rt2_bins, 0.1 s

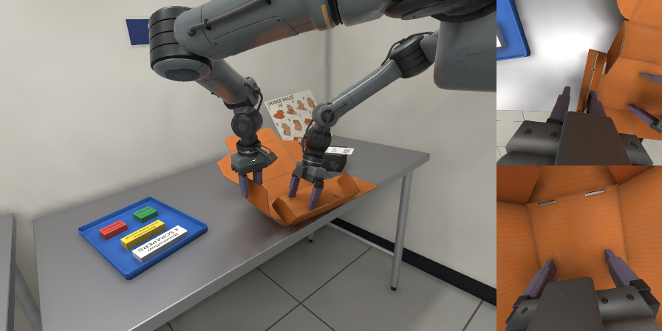R 504 22 19, 1 35 -94, 100 -2 0, 94. L 513 209 112, 8 -1 -100, -3 -100 1, 34. Base. Camera -153 585 490, 81 -46 -36, -52 -85 -9

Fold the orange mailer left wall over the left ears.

0 128 128 128 128 128 128 0 127 126 143 130 128 124 170 128 128 128
